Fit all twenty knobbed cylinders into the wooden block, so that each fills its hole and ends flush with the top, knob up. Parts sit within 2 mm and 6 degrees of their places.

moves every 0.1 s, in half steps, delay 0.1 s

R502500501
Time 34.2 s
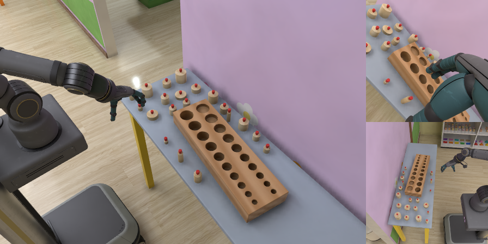C547 R451662413500600500578500563081t513490603i520589604m505590605e357596397

hold
Ri501500500
Rm501500500
Ri502500500m502500500
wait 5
B502496499
B506486495
B512471490
B518458486
B522448484
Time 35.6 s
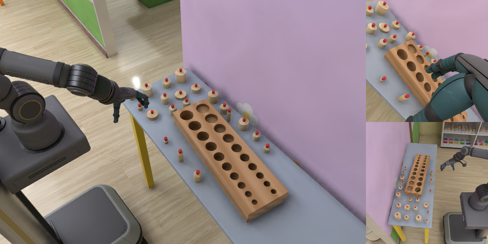C547 R457662408500600500579500562081t513490603i520589604m505590605e366596392

B523444482
B523444482
B521449483
B517458486
B512471490
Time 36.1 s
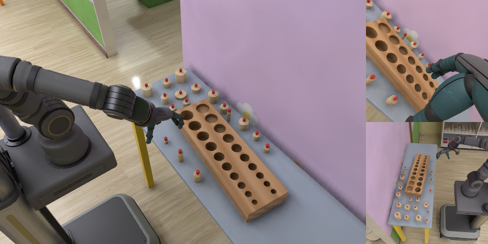C547 R484662387500600500582500557081t513490603i520589604m505590605e390596377

B506486496
hold
hold
hold
hold
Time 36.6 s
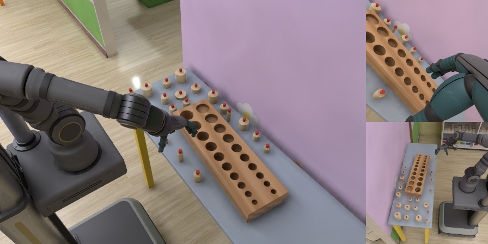C547 R488662383500600500583500556081t513490603i520589604m505590605e393596375

R512508510500512500500t500501500i500496501m500498500
R522516520500526500500t500507501i500490501m500493500
R533522532500538500500t500512501i500486501m500488500
R539526537500544500500t500515501i500488500m500488500
R541528538500548500500t500512500i500489500m500488500
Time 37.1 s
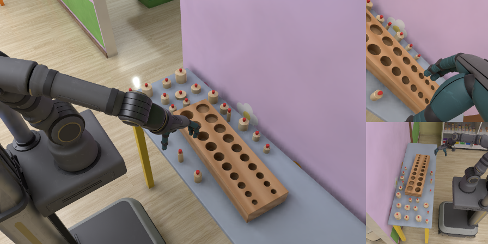C547 R491665386500600500590500544067t513499605i520577606m505580605e396594380

R541530538500550500500t500511500i500489500m500488500
R541532538500550500500t500512500i500490500m500488500
R541534538500548500500t500505500i500495500m500495500
R538538536500542500500t500504500i500497500m500495500
R533540532500536500500t500503500m500496500
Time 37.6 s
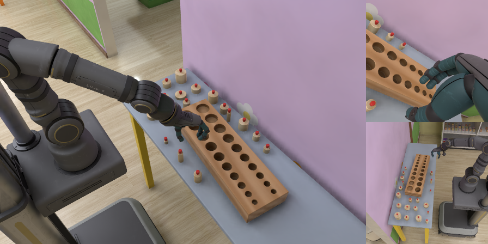C547 R499670393499600500599501513038t513514605i520563606m505565605e404591391

R522530520501526498500t500505499i500496499m500497499
Rt500501500i500499500m500498500
R505506504t500501500
hold
hold
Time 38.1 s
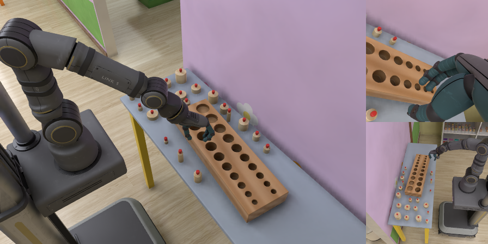C547 R503675396500600500600500499032t513517604i520561606m505561605e408591394

R502500501
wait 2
R502506501e500506500
R502518501e500518500
R501534498e500534500
R501550498e502548501
R501562498e504556501
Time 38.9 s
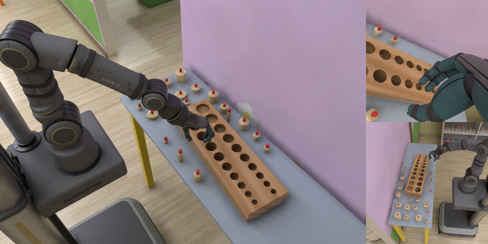C547 R503678397500600500600500499032t513517604i520561606m505561605e408594394

R502568501e506558502
R502566501e504558501
R502562501e503558500
R501558498e500558500
R501558498e500558500
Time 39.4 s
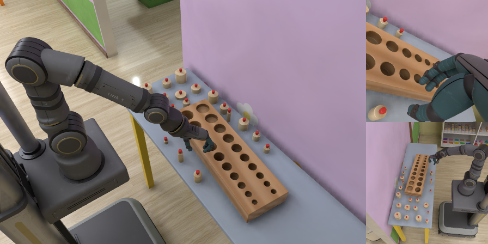C547 R503691397500600500600500499032t513517604i520561606m505561605e409606394

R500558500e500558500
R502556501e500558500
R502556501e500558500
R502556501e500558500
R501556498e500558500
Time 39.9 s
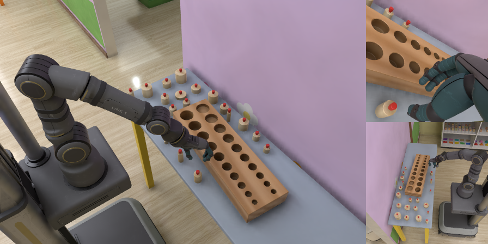C547 R503702397500600500600500499032t513517604i520561606m505561605e409617394

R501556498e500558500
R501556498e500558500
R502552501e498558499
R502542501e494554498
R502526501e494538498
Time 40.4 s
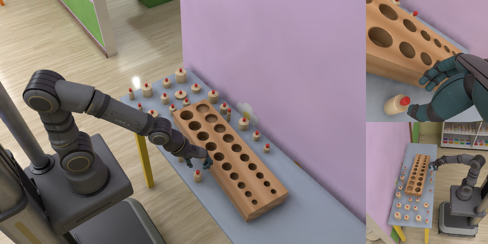C547 R503713396500600500600500499032t513517604i520561606m505561605e409628394

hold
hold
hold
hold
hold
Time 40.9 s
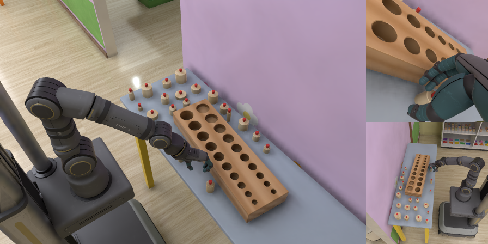C547 R503715397500600500600500499032t513517604i520561606m505561605e408631394

R508500493500512500500
R516498487500526500500
R522496479500538500500
R524496476499542502500
R529494474500544500500
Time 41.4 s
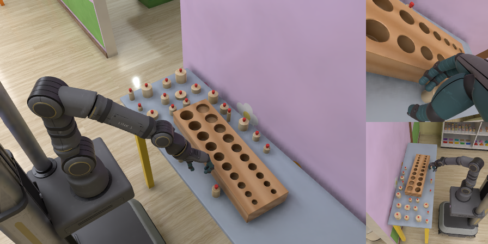C547 R505715394500600500599500486032t513517604i520561606m505561605e410631396

R529494474500546500500
R529494474498546499500
R527494476498546499500
R527498476498546499500
R527500476500546500500
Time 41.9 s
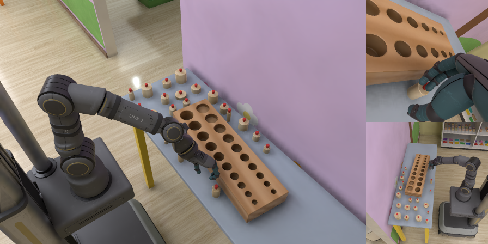C547 R510714389500600500590500457032t513517604i520561606m505561605e416631398

R527506476500544500500
R523510478500540500500
R515510484500528500500
hold
hold
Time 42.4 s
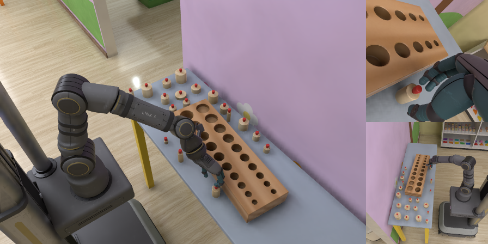C547 R514715385500600500576500434032t513517604i520561606m505561605e423633399

hold
hold
R509496495500512500500
R513492490500524500500
R518496487500532500500
